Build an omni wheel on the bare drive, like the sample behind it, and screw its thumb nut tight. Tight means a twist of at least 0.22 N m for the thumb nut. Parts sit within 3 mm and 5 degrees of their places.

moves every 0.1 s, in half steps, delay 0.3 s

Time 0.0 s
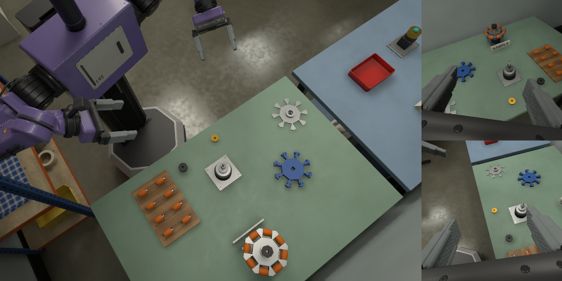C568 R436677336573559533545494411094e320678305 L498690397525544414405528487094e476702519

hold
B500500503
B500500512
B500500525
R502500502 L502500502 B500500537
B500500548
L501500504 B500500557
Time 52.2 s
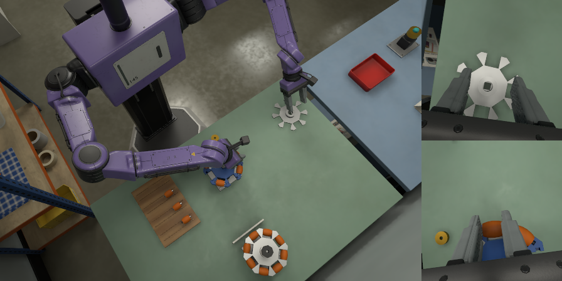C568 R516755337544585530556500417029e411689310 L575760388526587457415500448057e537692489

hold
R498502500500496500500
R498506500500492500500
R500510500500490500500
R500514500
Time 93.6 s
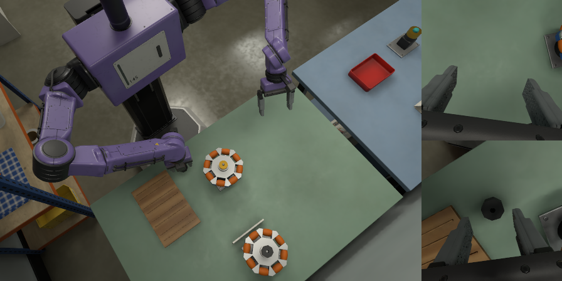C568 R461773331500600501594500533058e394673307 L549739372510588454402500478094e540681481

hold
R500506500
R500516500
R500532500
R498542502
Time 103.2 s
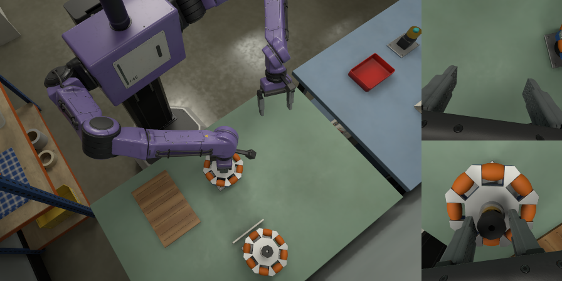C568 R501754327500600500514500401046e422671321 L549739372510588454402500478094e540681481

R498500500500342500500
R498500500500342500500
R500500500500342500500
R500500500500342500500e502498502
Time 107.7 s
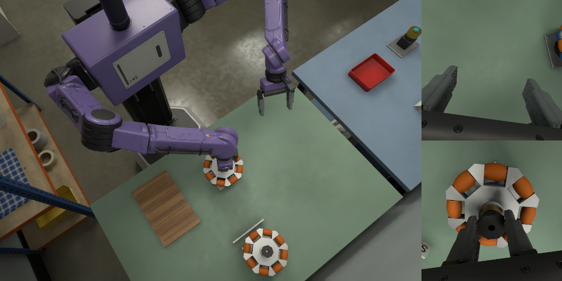C568 R501755327500600500492500600036e423667324 L549739372510588454402500478094e540681481

hold
R500500500500452500510
R500500500500402500500
R500500500500364500500
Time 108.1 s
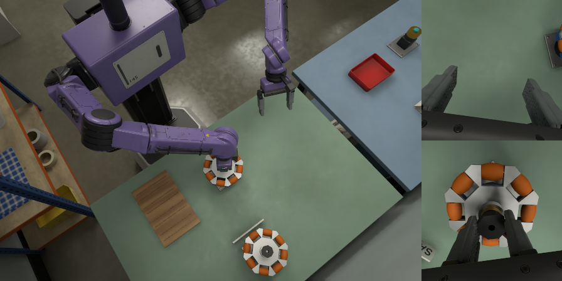C568 R501755327500600500496500600036e423667324 L549739372510588454402500478094e540681481

R500500500498348500500e499506496
R500500500498344500500
R498500500500342500500
R498500500500342500500
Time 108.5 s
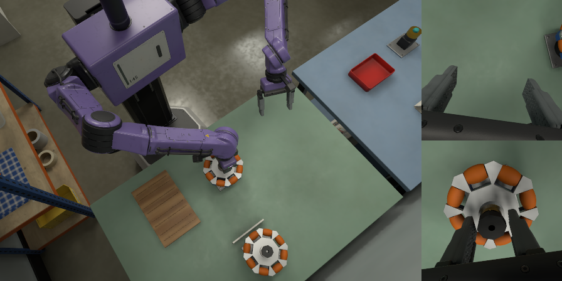C568 R501755327500600500448500585046e423668323 L549739372510588454402500478094e540681481

R498500500500342500500
R500500500500342500500
R500500500500340500500
R500500500500340500500e500504498
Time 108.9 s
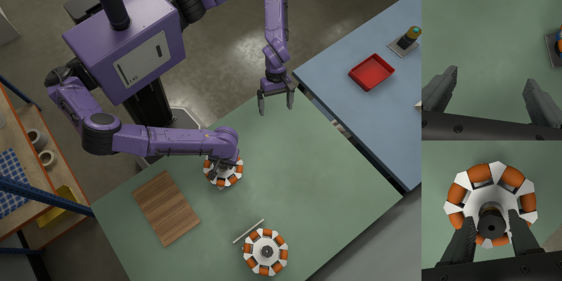C568 R501755327500600500401500515046e423669322 L549739372510588454402500478094e540681481

R500500500500342500500
R500500500500342500500
R500498500500342500500
R500500500500342500500
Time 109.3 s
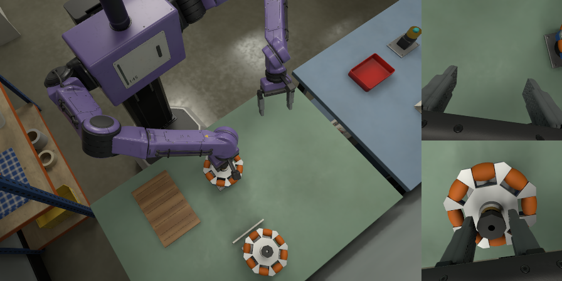C568 R501755327500600500425500434046e422671321 L549739372510588454402500478094e540681481

R500500500500342500500
R500500500500340500500
R500498500500340500500
R500498500500342500500
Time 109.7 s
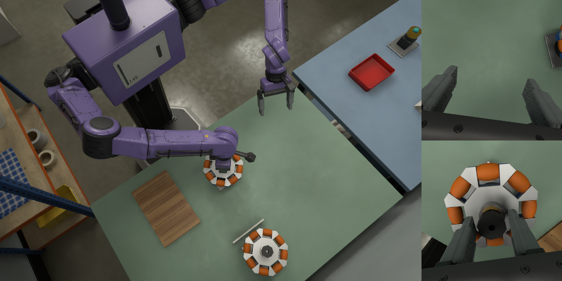C568 R501755327500600500503500400046e422671321 L549739372510588454402500478094e540681481

R498500500500342500500e500498500
R498500500500342500500
R500500500500342500500
R500500500500342500500
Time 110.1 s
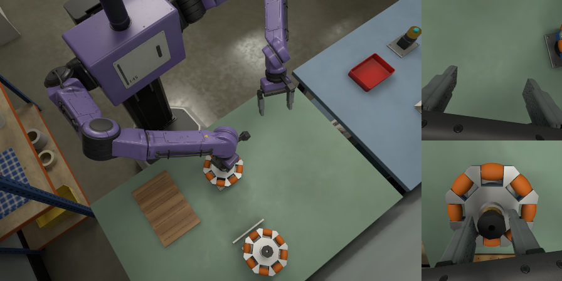C568 R501754327500600500579500439046e422672320 L549739372510588454402500478094e540681481

R500500500500340500500
R500500500500340502500
R500500500500348502500
R500500500500390500500
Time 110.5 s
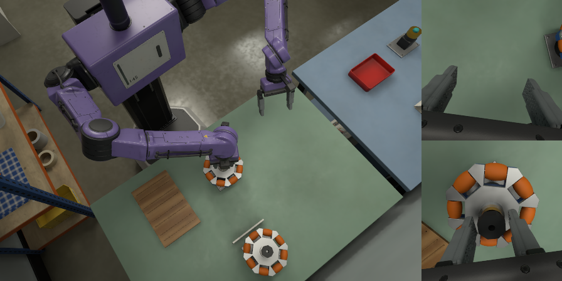C568 R501755327500600500598500521046e421672320 L549739372510588454402500478094e540681481

R500500500500438500500
hold
hold
hold
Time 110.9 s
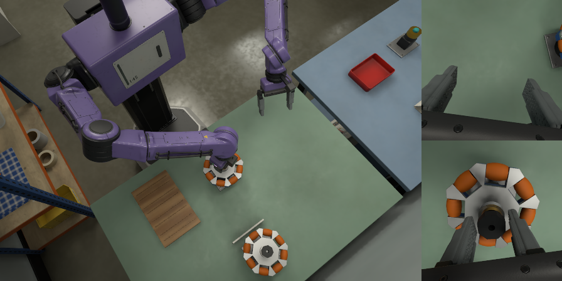C568 R501755327500600500557500582046e421673320 L549739372510588454402500478094e540681481

hold
R500500500500548500475
R500500500500598500500
R500500500500636500500e501494504
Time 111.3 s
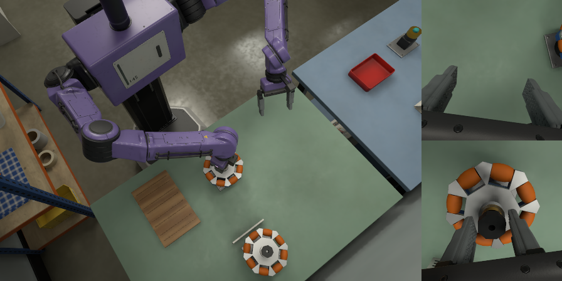C568 R501755327500600500551500586046e421673319 L549739372510588454402500478094e540681481

R500500500500652500500
R500500500500656500500
R500500500500658500500
R500500500500658500500
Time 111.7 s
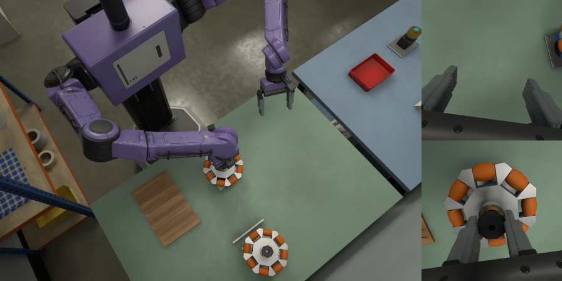C568 R501755327500600500586500550036e421673320 L549739372510588454402500478094e540681481

R500500500500658500500
R500500500500658500500
R500500500500658500500e501492504
R500500500500660500500
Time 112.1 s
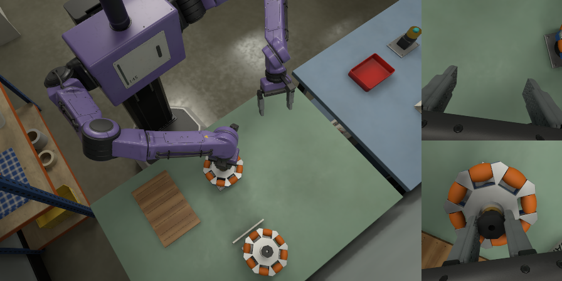C568 R501755327500600500594500467036e422673320 L549739372510588454402500478094e540681481

R500500500500660500500
R500500500500660500500
R500500500500658500500
R500500500500658500500
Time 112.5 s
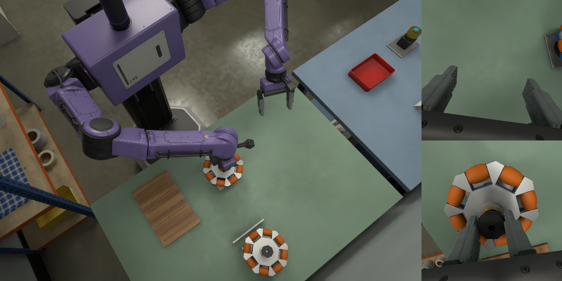C568 R501755327500600500535500406036e422672321 L549739372510588454402500478094e540681481

R500500500500658500500e503490506
R500500500500658500500
R500500500500658500500
R500500500500658500500
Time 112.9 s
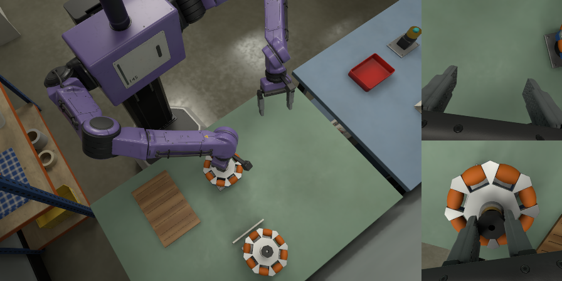C568 R501755327500600500450500413036e422671321 L549739372510588454402500478094e540681481

R500500500500660500500
R500500500500660500500
R500500500500660500500
R500500500500658500500e505488511
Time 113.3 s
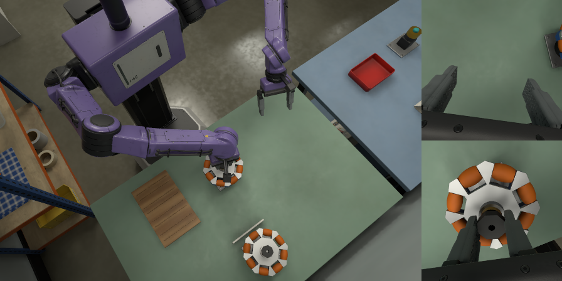C568 R501755327500600500401500483036e422670322 L549739372510588454402500478094e540681481

R500500500500658500500
R500500500500658500500
R500500500500650500500
R500500500500610500500
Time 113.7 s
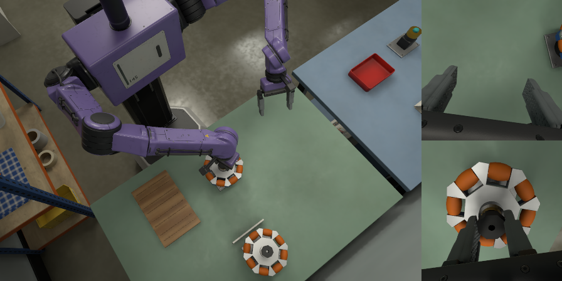C568 R501755327500600500424500565036e423669323 L549739372510588454402500478094e540681481

R500500500500564500500
hold
hold
hold
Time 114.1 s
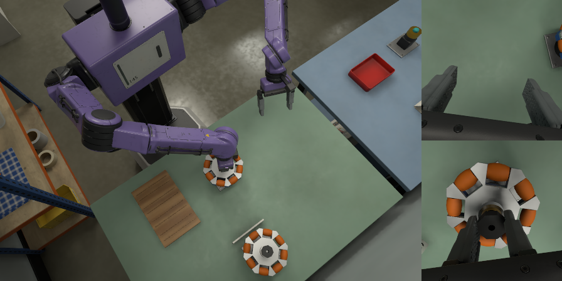C568 R501755327500600500488500599036e423667324 L549739372510588454402500478094e540681481

hold
hold
R500500500500452500511
R500500500500402500500
R500500500500364500500
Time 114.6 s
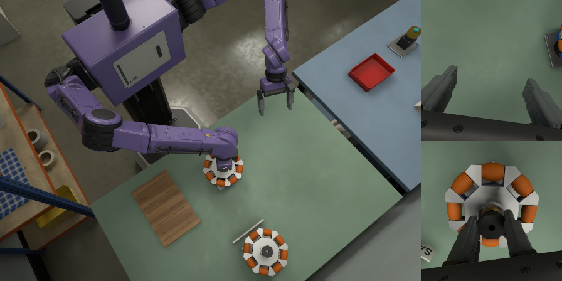C568 R501755327500600500495500600036e423667324 L549739372510588454402500478094e540681481

R498500500500348500500
R500498500500344500500
R498500500500342500500e499504496
R500500500500342500500
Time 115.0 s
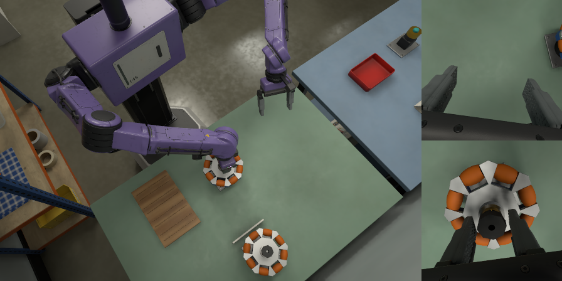C568 R501755327500600500457500590047e423668323 L549739372510588454402500478094e540681481

R500500500500342500500
R500500500500342500500
R500500498500340500500
R500500498500340500500
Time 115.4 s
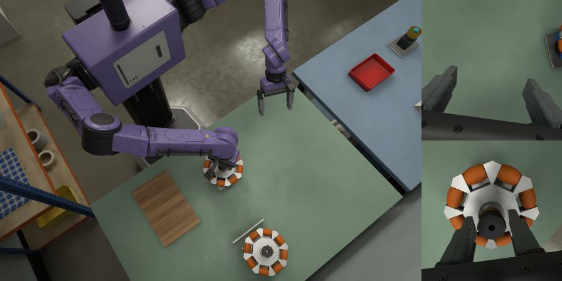C568 R501755327500600500403500525047e423669322 L549739372510588454402500478094e540681481

R500500500500342500500
R500500500500342498500
R500500500500342498500
R498500500500340500500
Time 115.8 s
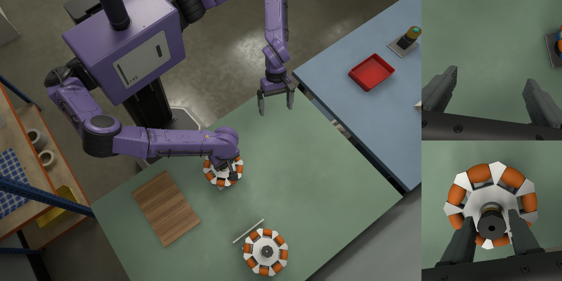C568 R501755327499600500419500442047e422671321 L549739372510588454402500478094e540681481

R498498500500340500500e500500500
R500498500500342500500
R500500500500342500500
R500500500500342500500
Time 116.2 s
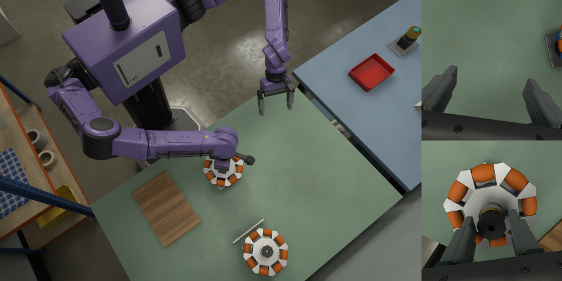C568 R501755327500600500493500400047e422672320 L549739372510588454402500478094e540681481

R500500500500342500500
R500500500500342500500
R500500500500342500500
R500500500500340500500
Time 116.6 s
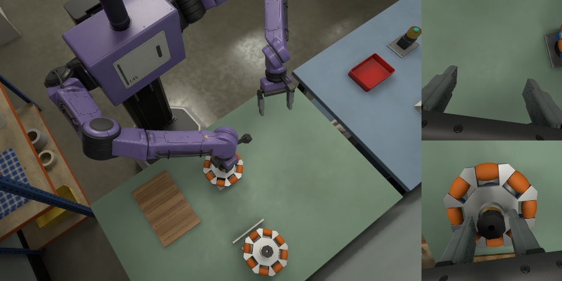C568 R501755327500600500572500431047e422672320 L549739372510588454402500478094e540681481

R500500502500340500500
R500500500500342500500
R500500500500350500500e502498502
R498500500500390500500
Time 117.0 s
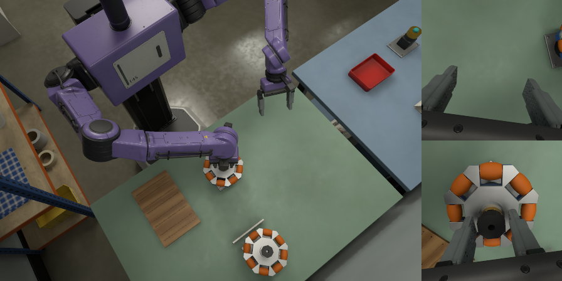C568 R501755327500600500599500511047e421673320 L549739372510588454402500478094e540681481

hold
R500498500500474500500
R500500500
R500500500
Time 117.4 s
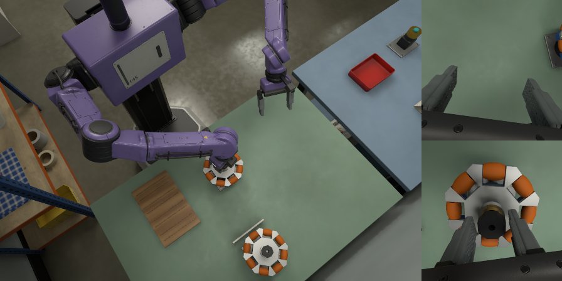C568 R501755327500600500560500580047e421673320 L549739372510588454402500478094e540681481

hold
hold
R500500500500548500475
R500500500500598500500
R500500500500636500500
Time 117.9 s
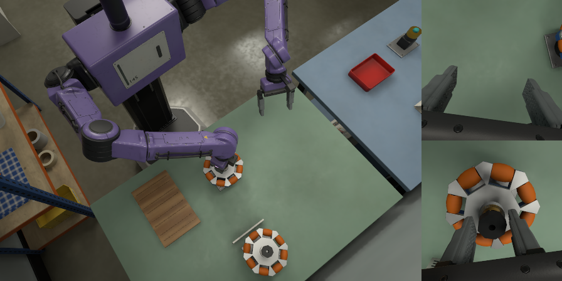C568 R501755327500600500551500586047e421673320 L549739372510588454402500478094e540682481

R500500500500652500500
R500500500500656500500
R500500500500658500500
R500500500500658500500e503492504
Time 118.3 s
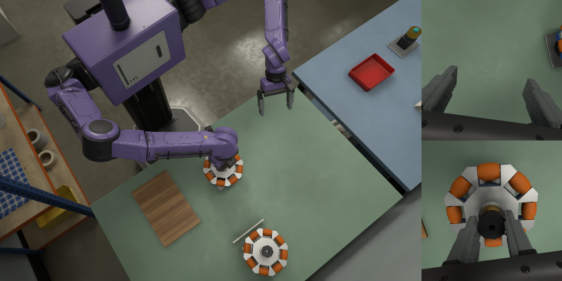C568 R501755327500600500580500560036e421673320 L549739372510588454402500478094e540682481

R500500500500660500500
R500500500500660500500
R500500500502660500500
R500500500502658500500
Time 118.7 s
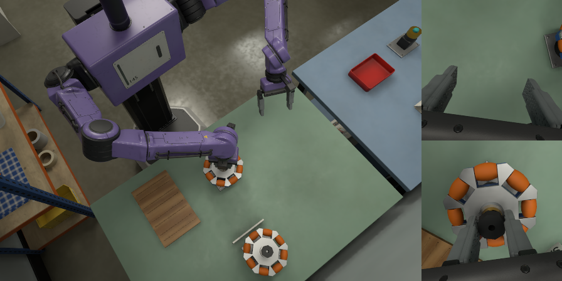C568 R501755327500600500597500478036e421673320 L549739372510588454402500478094e540681481

R500500500502658500500
R500500500502660500500
R500500500500660500500e501492506
R500500500502660498500
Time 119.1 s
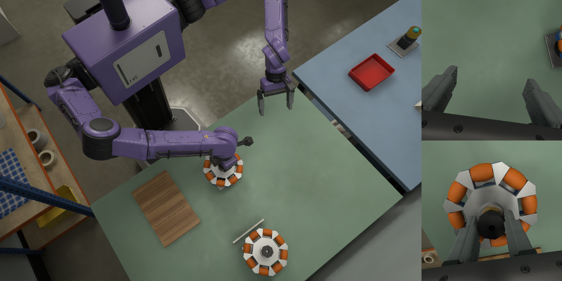C568 R501755327500600500545500411036e422672320 L549739372510588454402500478094e540681481

R500500500500658498500
R500500500500658498500
R500500500500658498500
R500500500500660498500e501488506
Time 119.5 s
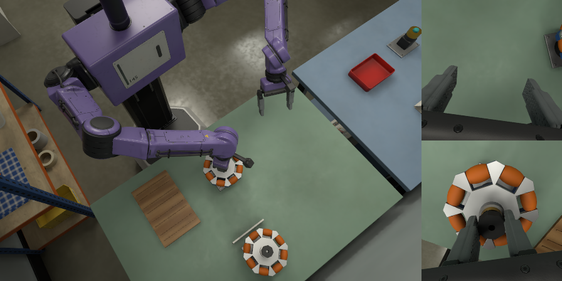C568 R501755327500600499460499409036e422671321 L549739372510588454402500478094e540681481

R500500500500660498500
R500500500500660498500
R500500500500658498500
R500500500498658498500
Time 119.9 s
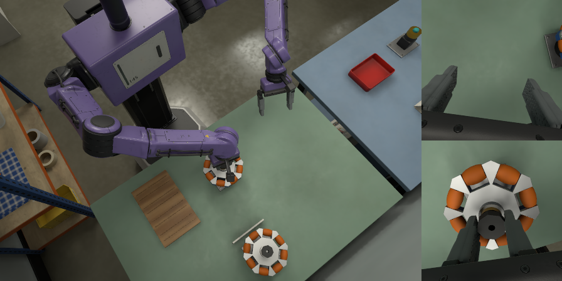C568 R501755327499600500404499472036e423670322 L549739372510588454402500478094e540681481

R500500500498658498500
R500500500498658500500
R500500500498652500500
R500500500498610500500
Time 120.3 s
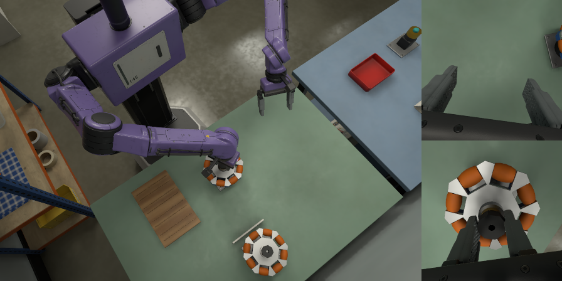C568 R501755327499600500417499556036e423669323 L549739372510588454402500478094e540681481

R500500500498564500500
hold
hold
hold
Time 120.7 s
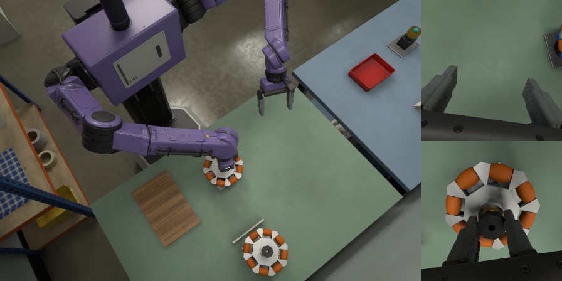C568 R501755327500600501484499599036e423668323 L549739372510588454402500478094e540681481

hold
hold
R500500500498452500511
R500500500498404500500e500500500
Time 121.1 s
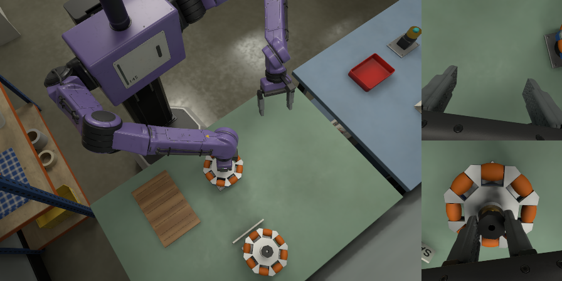C568 R501755327500600501496499600036e423668324 L549739372510588454402500478094e540681481

R500500500498364500500
R500498500498350500500
R498500500500346500500
R498500500500344500500
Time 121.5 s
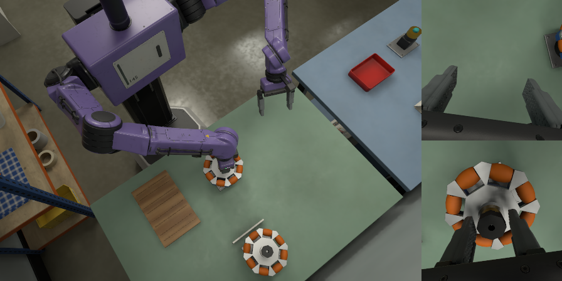C568 R501755327500600500467500594047e423668323 L549739372510588454402500478094e540681481

R498500498500344500500
R500500498500342500500
R500500500500342500500
R500500500500342500500
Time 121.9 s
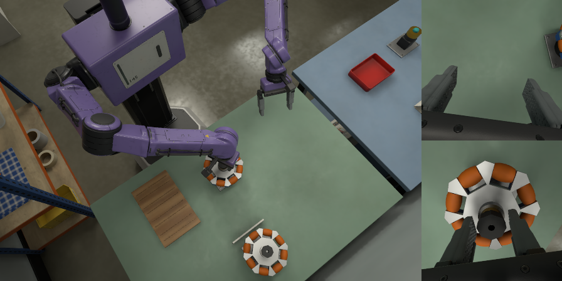C568 R501755327500600500407500537047e423669322 L549739372510588454402500478094e540681481

R500500500500344500500e498504498
R500500500500344500500
R500500500500344500500
R500498500500344500500
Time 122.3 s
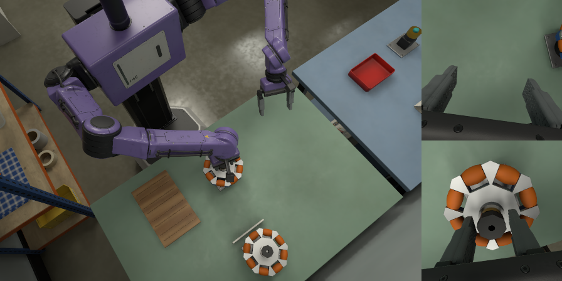C568 R501755327500600500412500453047e422671321 L549739372510588454402500478094e540681481

R500498500500342500500
R500500500500342500500
R500500500500342500500
R500500500502352500500
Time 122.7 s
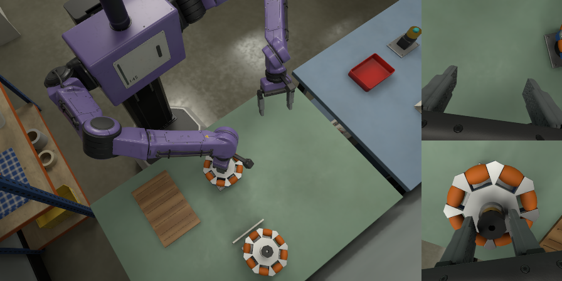C568 R501755327500600500478500402047e422672321 L549739372510588454402500478094e540681481

R498500500500392500500
R498500500500438500500
hold
R500500500
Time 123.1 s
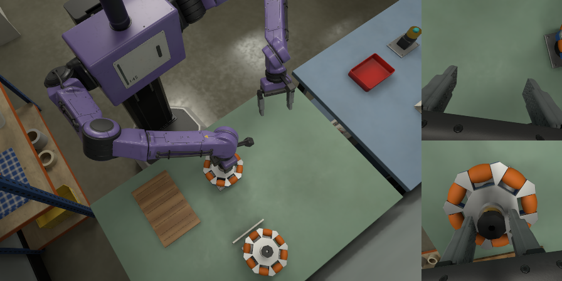C568 R501755327500600500559500419047e422673320 L549739372510588454402500478094e540681481

hold
hold
hold
R500500500500544500475e501494504
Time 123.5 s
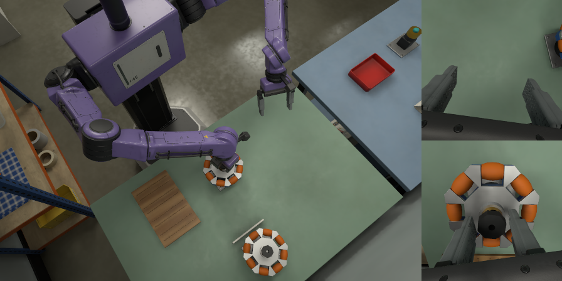C568 R501755327500600500573500431047e422673320 L549739372510588454402500478094e540681481

R500500500500590500500
R500500500500624500500
R500500500500638500500
R500500500500642500500
R500500500500644500500e501492504
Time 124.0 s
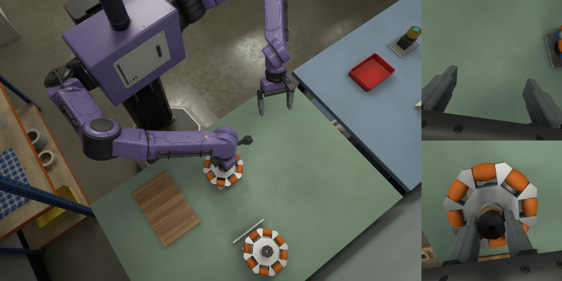C568 R501755327500600500551500414036e422672320 L549739372510588454402500478094e540681481

R500500500500644498500
R500500500500644500500
R500500500500644500500
R500500500500644500500
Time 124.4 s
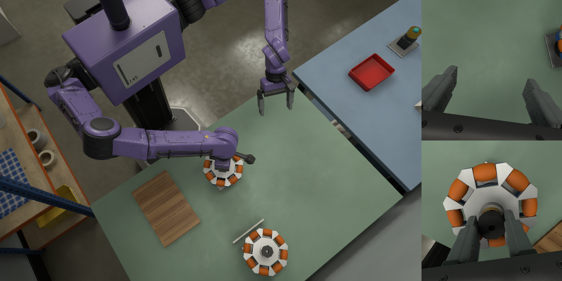C568 R501755327500600500476500403036e422672321 L549739372510588454402500478094e540681481

R500500500500644500500
R500500500500644500500e501490506
R500500500500644500500
R500500500500646500500
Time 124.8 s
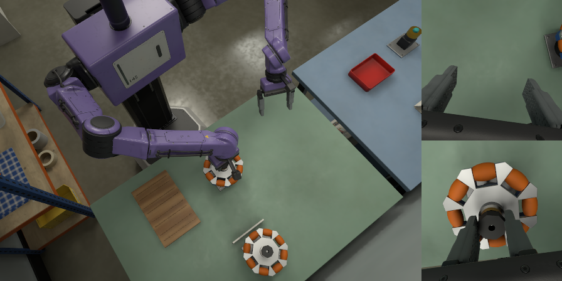C568 R501755327500600500414500449036e422671321 L549739372510588454402500478094e540681481

R500500500500646500500
R500500500500638500500
R500500500500600500500
R500500500500558500500
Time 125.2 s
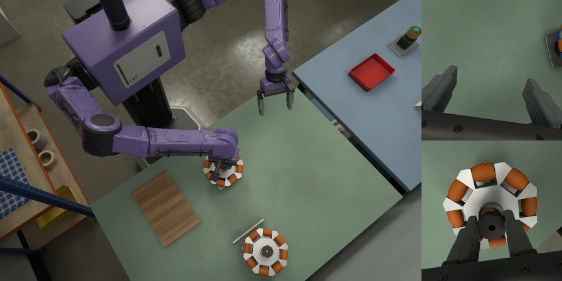C568 R501755327500600500404500526036e423670322 L549739372510588454402500478094e540681481

hold
hold
hold
hold
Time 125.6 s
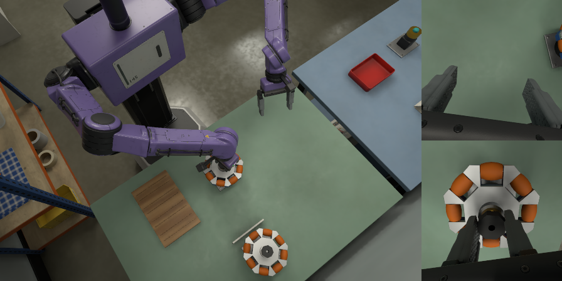C568 R501755327500600500429500571036e423669323 L549739372510588454402500478094e540681481

R500500500500502500520
hold
hold
hold
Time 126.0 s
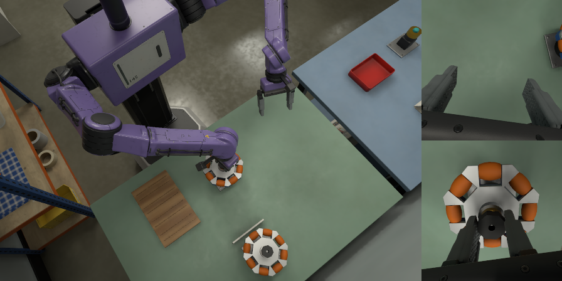C568 R501755327500600500431500572039e423669323 L549739372510588454402500478094e540681481

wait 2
R496480498498498500500
R489460495496492500503
R464438485489476495500
R435430474481456492503
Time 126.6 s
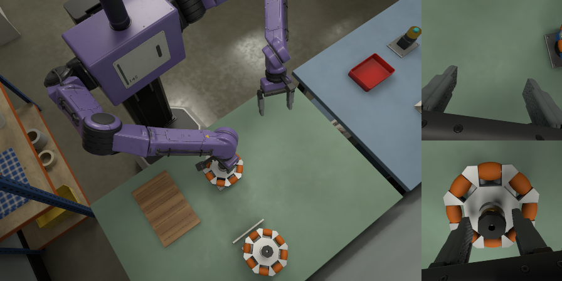C568 R501755327500600500431500572056e423669323 L549739372510588454402500478094e540681481

R408442462471436488500
R391464454465424488503e375428481
R381484453461418487500
R379492453461414487503
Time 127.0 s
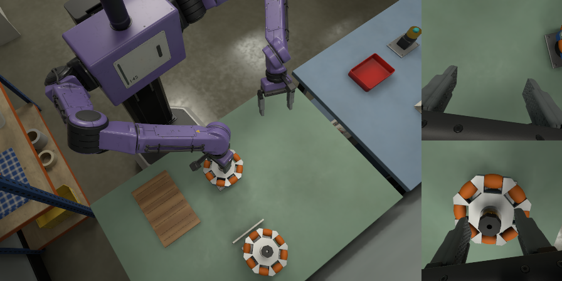C568 R495746324504600493421507561062e417662321 L549739372510588454402500479094e540681481

R380496457461414487500
R384496459463416487500
R403498470469430490500
R428498479477446491500
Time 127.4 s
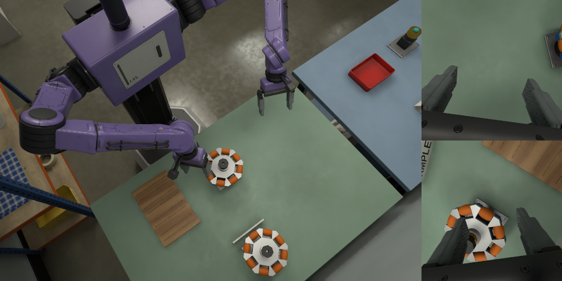C568 R476743316518596477404523518068e396652318 L549739372510588454402500479094e540681481

R459500491486468496500
R480500496
hold
hold
